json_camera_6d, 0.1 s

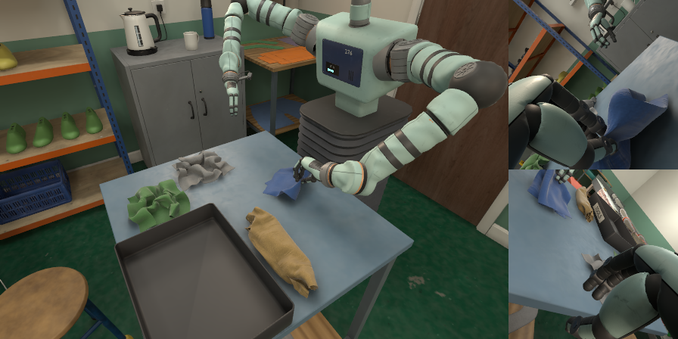R -76 -223 1099, 1 93 38, 3 38 -93, 31, tips 13 18 104, 18 61 105, 3 61 105. L 132 23 830, -34 47 81, 60 78 -20, 0, tips 15 -25 103, 18 -38 104, 4 -36 104. Base. Camera 576, -1 -80 -60
{"right": {"position": [-0.076, -0.223, 1.099], "rotation": [1.000, -0.024, 0.020, 0.028, 0.377, -0.926], "gripper": 0.031, "thumb": [0.013, 0.018, 0.104], "index": [0.018, 0.061, 0.105], "middle": [0.003, 0.061, 0.105]}, "left": {"position": [0.132, 0.023, 0.830], "rotation": [0.727, -0.419, 0.544, 0.598, 0.775, -0.202], "gripper": 0.000, "thumb": [0.015, -0.025, 0.103], "index": [0.018, -0.038, 0.104], "middle": [0.004, -0.036, 0.104]}, "base": [0.000, 0.000, 0.000]}

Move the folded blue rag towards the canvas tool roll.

{"right": {"position": [-0.076, -0.223, 1.099], "rotation": [1.000, -0.025, 0.020, 0.027, 0.376, -0.926], "gripper": 0.031, "thumb": [0.013, 0.018, 0.104], "index": [0.017, 0.061, 0.105], "middle": [0.003, 0.061, 0.105]}, "left": {"position": [0.147, 0.043, 0.819], "rotation": [0.721, -0.425, 0.547, 0.586, 0.796, -0.154], "gripper": 0.000, "thumb": [0.017, -0.055, 0.090], "index": [0.014, -0.018, 0.092], "middle": [0.005, -0.027, 0.098]}, "base": [0.000, 0.000, 0.000]}
